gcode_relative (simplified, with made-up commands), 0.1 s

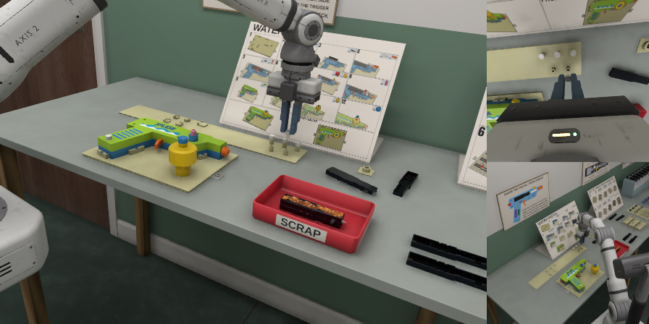R 654 -300 67, 0 0 -100, 12 -99 0, 12. Base. Camera -129 -692 397, 75 49 -44, 57 -82 8

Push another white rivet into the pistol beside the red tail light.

G91 G1 X-9.5 Y16.6 Z6.8 A0.0 B0.0 C0.0 S0.0
